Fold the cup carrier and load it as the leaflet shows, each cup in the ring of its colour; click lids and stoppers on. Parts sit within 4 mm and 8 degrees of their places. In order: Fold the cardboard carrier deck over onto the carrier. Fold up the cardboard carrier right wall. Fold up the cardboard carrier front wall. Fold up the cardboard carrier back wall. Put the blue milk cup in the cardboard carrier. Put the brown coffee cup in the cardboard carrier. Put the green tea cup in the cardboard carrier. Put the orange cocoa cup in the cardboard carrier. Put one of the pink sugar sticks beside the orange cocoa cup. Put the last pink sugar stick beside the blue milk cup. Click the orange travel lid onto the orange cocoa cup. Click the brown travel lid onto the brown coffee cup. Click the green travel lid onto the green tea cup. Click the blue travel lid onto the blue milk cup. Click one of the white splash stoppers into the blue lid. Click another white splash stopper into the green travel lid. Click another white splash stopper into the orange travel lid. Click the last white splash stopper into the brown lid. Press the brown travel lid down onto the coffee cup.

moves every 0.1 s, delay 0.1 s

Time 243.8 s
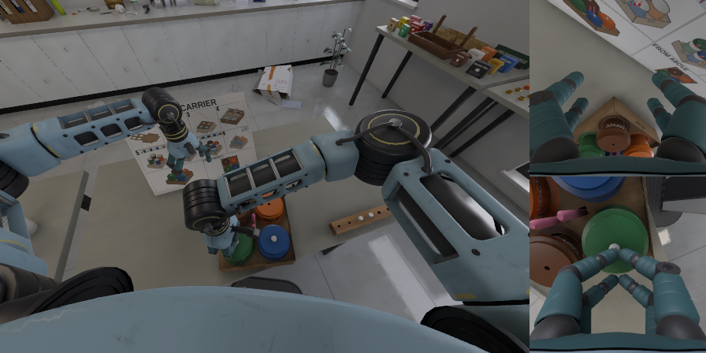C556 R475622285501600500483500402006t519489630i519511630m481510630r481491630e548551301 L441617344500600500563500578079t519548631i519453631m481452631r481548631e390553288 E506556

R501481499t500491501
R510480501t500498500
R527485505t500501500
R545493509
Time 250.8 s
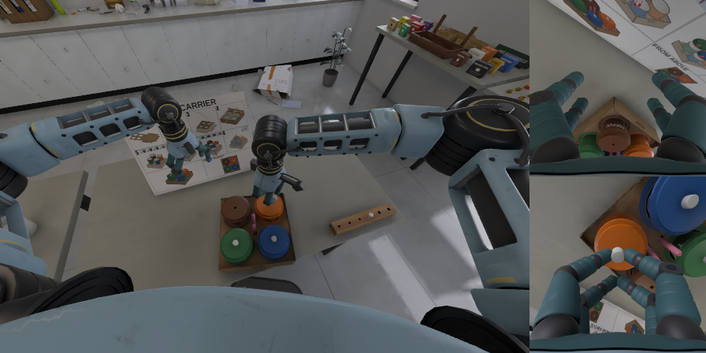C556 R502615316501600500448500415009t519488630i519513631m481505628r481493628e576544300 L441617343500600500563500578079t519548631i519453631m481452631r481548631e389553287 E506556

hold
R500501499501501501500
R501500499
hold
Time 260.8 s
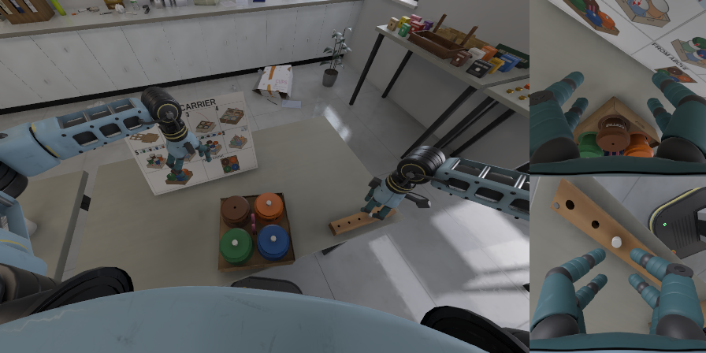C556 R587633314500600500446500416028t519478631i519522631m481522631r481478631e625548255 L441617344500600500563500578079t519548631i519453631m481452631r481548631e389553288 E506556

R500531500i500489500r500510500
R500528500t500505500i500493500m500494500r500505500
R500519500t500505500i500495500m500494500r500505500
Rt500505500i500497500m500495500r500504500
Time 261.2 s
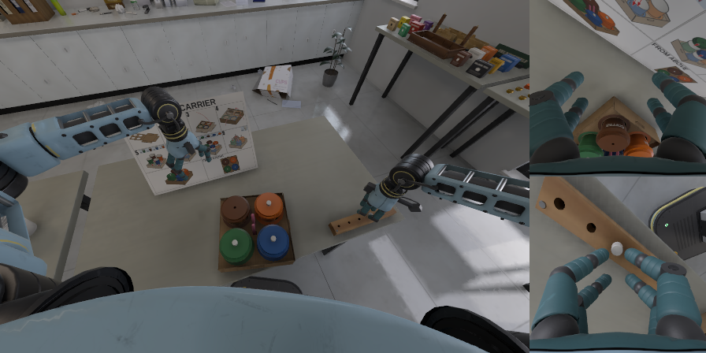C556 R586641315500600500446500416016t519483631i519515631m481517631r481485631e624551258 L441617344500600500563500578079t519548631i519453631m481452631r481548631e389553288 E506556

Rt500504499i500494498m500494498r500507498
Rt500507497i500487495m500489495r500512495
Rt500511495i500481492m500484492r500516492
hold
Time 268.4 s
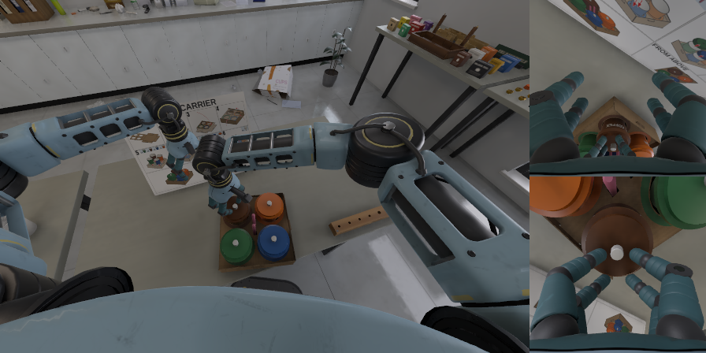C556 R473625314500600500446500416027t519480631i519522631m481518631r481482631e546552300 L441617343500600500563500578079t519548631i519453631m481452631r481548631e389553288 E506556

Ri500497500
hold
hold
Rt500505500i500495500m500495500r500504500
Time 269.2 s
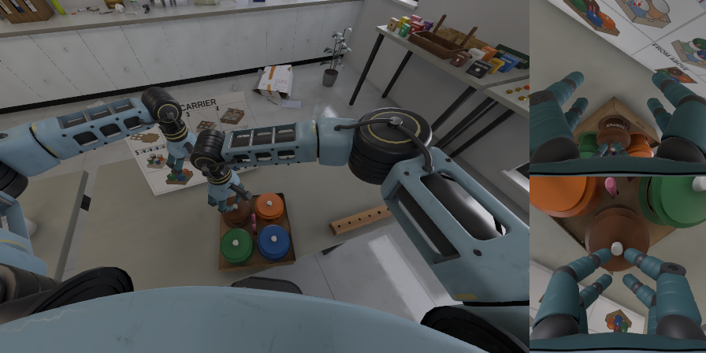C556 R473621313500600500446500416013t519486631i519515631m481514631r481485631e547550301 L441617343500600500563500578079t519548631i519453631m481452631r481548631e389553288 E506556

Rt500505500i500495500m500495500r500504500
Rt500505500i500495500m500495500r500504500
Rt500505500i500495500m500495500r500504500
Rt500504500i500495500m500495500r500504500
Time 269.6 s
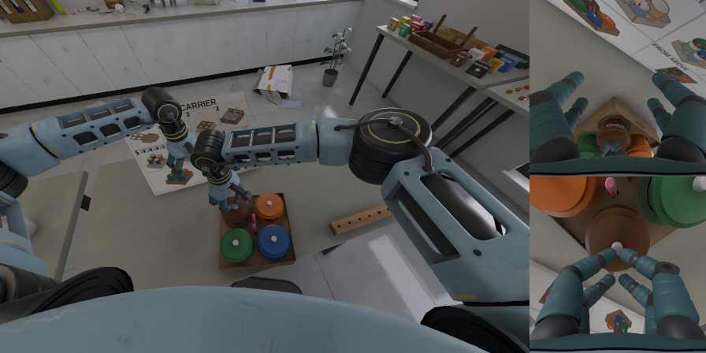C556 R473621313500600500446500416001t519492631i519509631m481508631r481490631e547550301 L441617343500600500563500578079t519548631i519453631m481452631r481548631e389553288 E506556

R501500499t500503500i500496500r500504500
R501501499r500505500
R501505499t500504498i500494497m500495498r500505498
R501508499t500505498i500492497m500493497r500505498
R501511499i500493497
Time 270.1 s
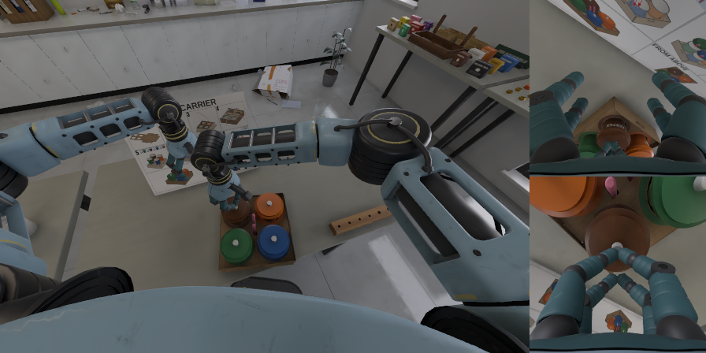C556 R473622313500600500446500416000t519494632i519507632m481506632r481493632e547550301 L441617343500600500563500578079t519548631i519453631m481452631r481548631e389553288 E506556

R501513498t500506498i500490496m500491496r500508497
Rt500511495i500483492m500485492r500514493
R501512499t500514494i500480490m500481490r500518491
Rm500482490
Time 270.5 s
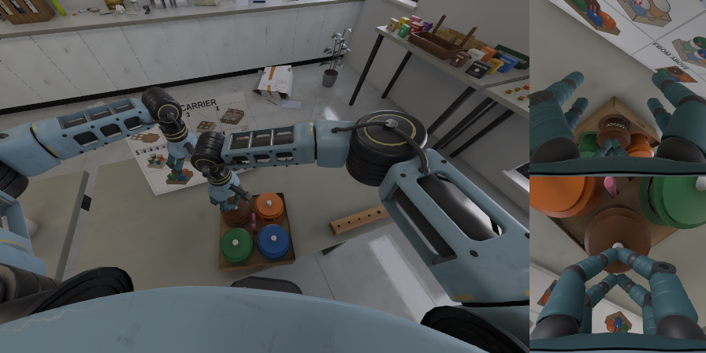C556 R473623314501600500446500416000t519494631i519507631m481505631r481493631e546551301 L441617344500600500563500578079t519548631i519453631m481452631r481548631e389553288 E506556

Rr500517491
hold
hold
R502503499t500511494i500483491m500486492r500515492
R502496499t500501498i500495497m500498497r500503497
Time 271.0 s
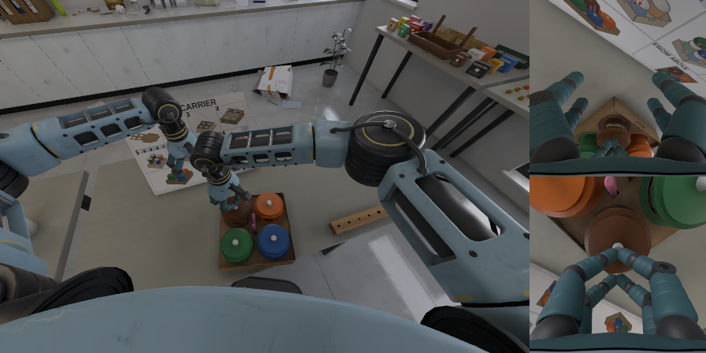C556 R473623314501600500446500416000t519494631i519507631m481504631r481493631e545551301 L441617344500600500563500578079t519548631i519453631m481452631r481548631e389553288 E506556

R501493499t500489500i500510500m500513500r500490500
R501490499t500485500i500515500m500517500r500485500
R501483498t500486501
R501476498
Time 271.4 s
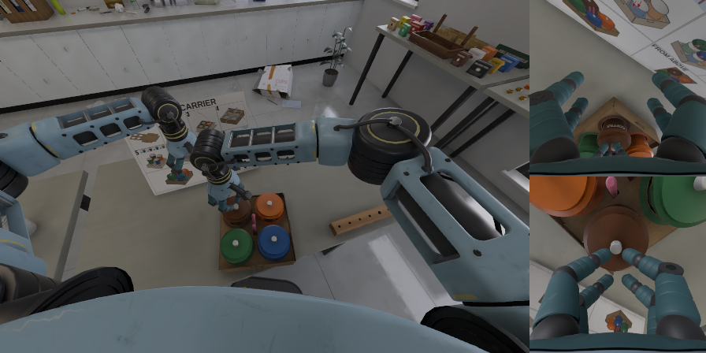C556 R473621313501600500446500416018t519483631i519516631m481516631r481484631e547550300 L441617343500600500563500578079t519548631i519453631m481452631r481548631e390553287 E506556

R501466498
R501459499
R501451500
R501446499
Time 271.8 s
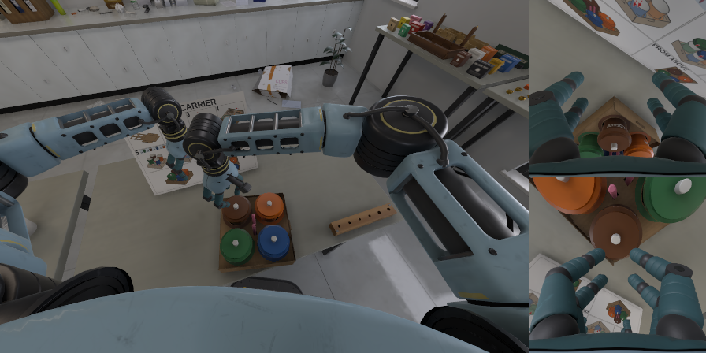C556 R473610313500600500446500416028t519478631i519522631m481521631r481478631e548545301 L441617343500600500563500578079t519548631i519453631m481452631r481548631e389553287 E506556

R501447498
R501453498
R501469498
R501484499
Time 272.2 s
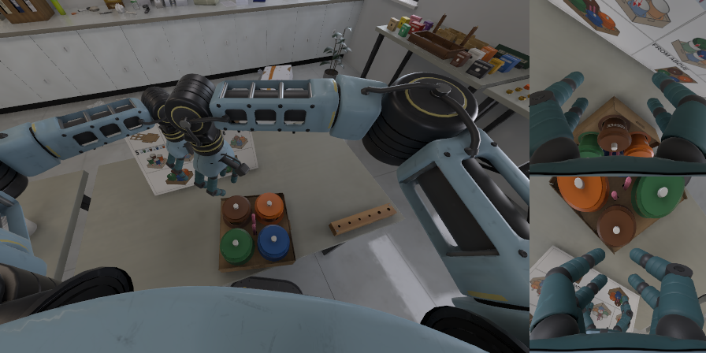C556 R473593314500600500446500416028t519478631i519522631m481522631r481478631e549537300 L441617343500600500563500578079t519548631i519453631m481452631r481548631e389553288 E506556

hold
hold
hold
R504514496500503500500t500495500i500506500m500506500r500494500
R507529494500505500500t500483500i500518500m500518500r500482500
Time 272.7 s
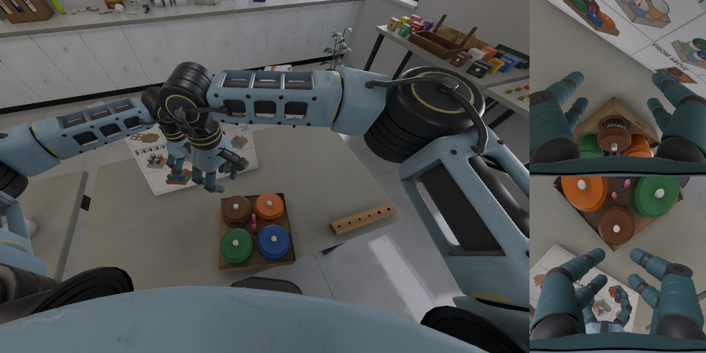C556 R473591313500600500446500416028t519478631i519522631m481522631r481478631e549536300 L441617343500600500563500578079t519548631i519453631m481452631r481548631e389553287 E506556

R510543492500507500500t500476500i500525500m500525500r500475500
R511548492500508500500r500480500
R509546493500508500500
R506539494500507500500
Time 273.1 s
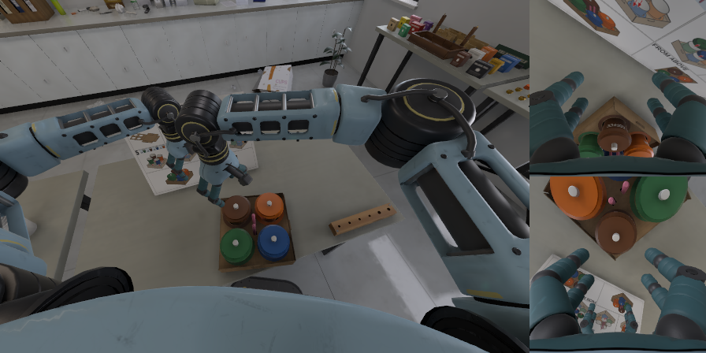C556 R475602312500600500441500420070t519456632i519543632m481542631r481457631e551540301 L441617343500600500563500578079t519548631i519453631m481452631r481548631e389553288 E506556

R503525496
hold
hold
hold
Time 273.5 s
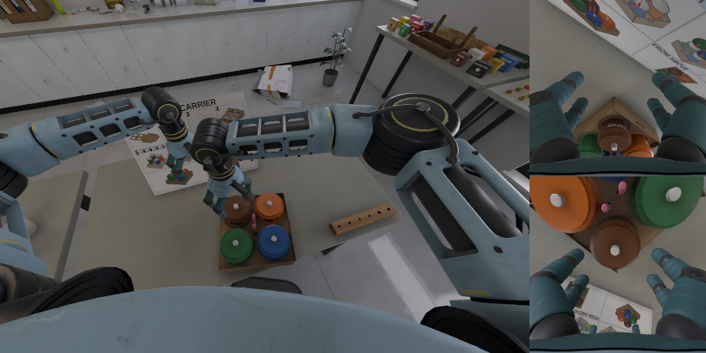C556 R477613311501600500436500423078t519453632i519547631m481547631r481453631e551545301 L441617343500600500563500578079t519548631i519453631m481452631r481548631e389553287 E506556

hold
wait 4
R503510500
R504521502
R504531502
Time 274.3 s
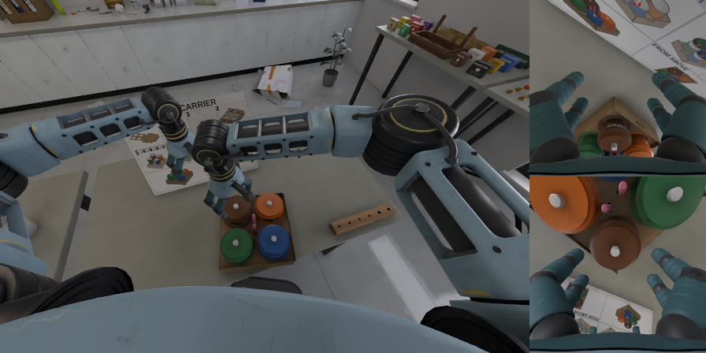C556 R477614311501600500436500423078t519453632i519547631m481547631r481453631e552545301 L441617343500600500563500578079t519548631i519453631m481452631r481548631e389553288 E506556

R503533501
R502529499
R501524498
R501515499
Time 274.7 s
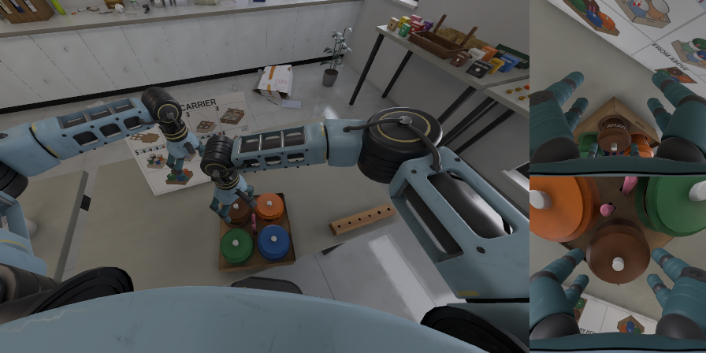C556 R478625311501600500436500423078t519453632i519547631m481547631r481453631e551550301 L441617343500600500563500578079t519548631i519453631m481452631r481548631e389553287 E506556

hold
hold
Rt500505500i500494500m500494500r500506500
Rt500511500i500488500m500488500r500512500
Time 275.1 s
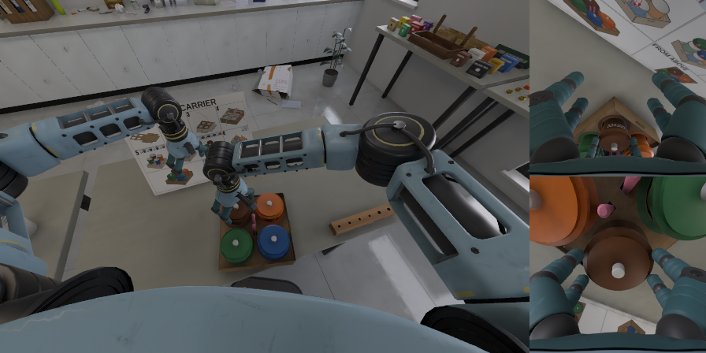C556 R478628312501600500436500423078t519453632i519547631m481547631r481453631e551552301 L441617343500600500563500578079t519548631i519453631m481452631r481548631e389553288 E506556

Ri500494500m500488500r500512500
Rt500501500i500497500m500497500r500503500
Rt500502500i500492500m500493500r500506500
Rt500506499i500486499m500487499r500511499
Ri500487499
Ri500489499
R501500499m500489500
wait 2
R500499499
R500498498
R499498498
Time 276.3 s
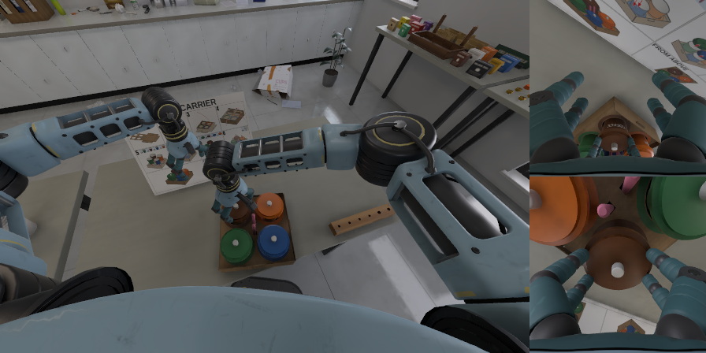C556 R477627312500600500436500423066t519459631i519541631m481540631r481460631e551552301 L441617343500600500563500578079t519548631i519453631m481452631r481548631e389553288 E506556

R499499498
R499500498
R500501498
hold
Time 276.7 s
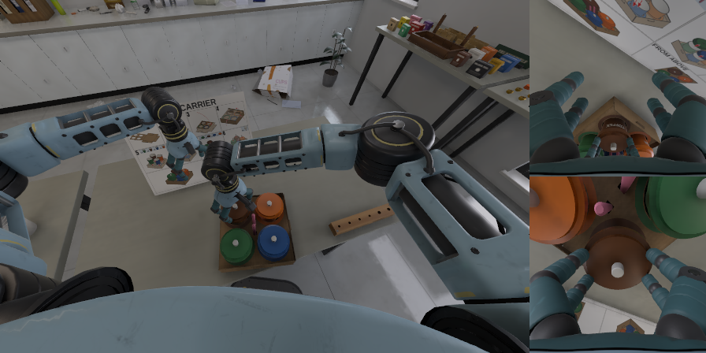C556 R477627311501600500436500423066t519459631i519541631m481540631r481460631e550552301 L441617343500600500563500578079t519548631i519453631m481452631r481548631e389553288 E506556

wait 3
Rt500504500i500492500m500492500r500508500
Rt500502500i500497500m500497500r500503500
Rt500499500i500501500m500501500r500499500
Rt500497500i500503500m500503500r500497500
Rt500495500i500505500m500505500r500495500
Rt500494500i500507500m500507500r500493500
Rm500507500
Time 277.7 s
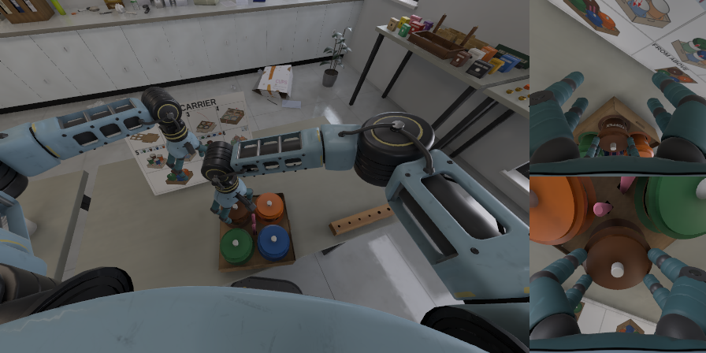C556 R477627311500600500436500423072t519456631i519543631m481543631r481457631e550552301 L441617343500600500563500578079t519548631i519453631m481452631r481548631e389553288 E506556

R501500499t500498500i500502500m500503500r500497500
R501499499
R501493499
R501487499
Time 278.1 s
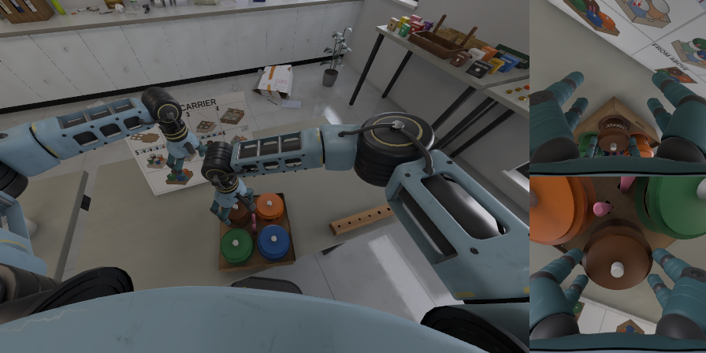C556 R477627311501600500436500423080t519452631i519548631m481548631r481452631e550552301 L441617343500600500563500578079t519548631i519453631m481452631r481548631e389553288 E506556

R501480499
R501476499
R501468499
R501460499
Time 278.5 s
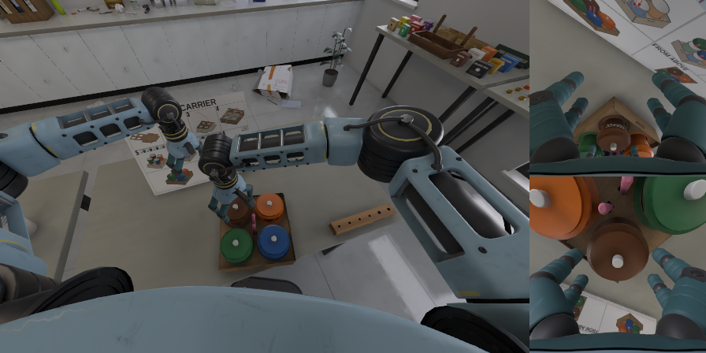C556 R477621311500600500436500423080t519452631i519548631m481548631r481452631e551549301 L441617343500600500563500578079t519548631i519453631m481452631r481548631e389553288 E506556

R501451499
R501445499
R501446499
R501453498
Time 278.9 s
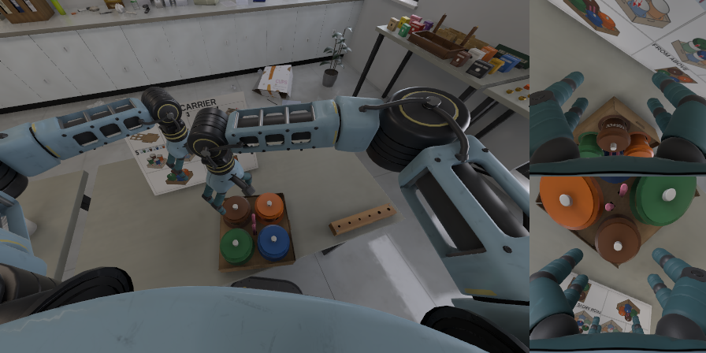C556 R477605311500600500436500423080t519452631i519548631m481548631r481452631e552542301 L441617343500600500563500578079t519548631i519453631m481452631r481548631e389553288 E506556

R501469498
R500484498
hold
hold
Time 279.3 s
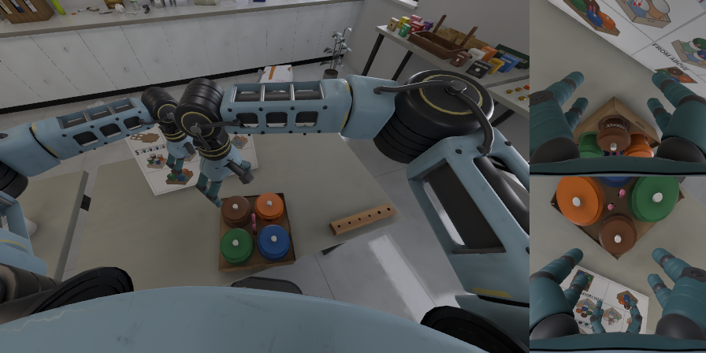C556 R477595311500600500436500423080t519452631i519548631m481548631r481452631e553537301 L441617343500600500563500578079t519548631i519453631m481452631r481548631e389553288 E506556

hold
hold
hold
hold
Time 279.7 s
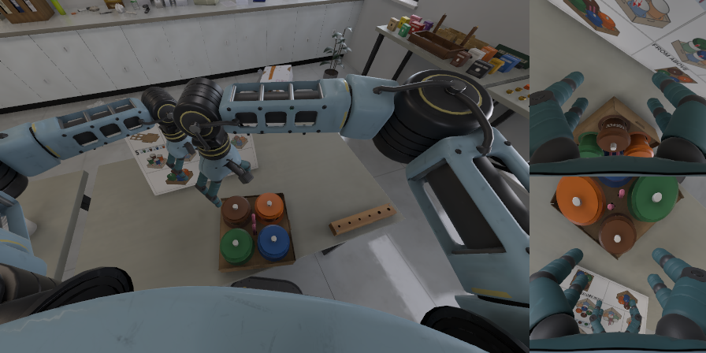C556 R477595311501600500436500423080t519452631i519548631m481548631r481452631e553537301 L441617343500600500563500578079t519548631i519453631m481452631r481548631e389553288 E506556

hold
hold
hold
hold
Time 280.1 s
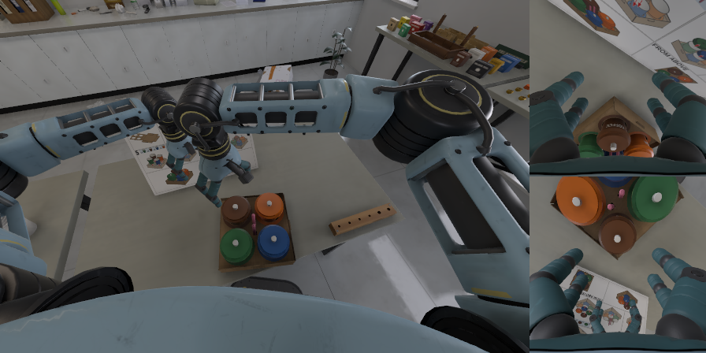C556 R477595311501600500436500423080t519452631i519548631m481548631r481452631e553537301 L441617343500600500563500578079t519548631i519453631m481452631r481548631e389553288 E506556

done
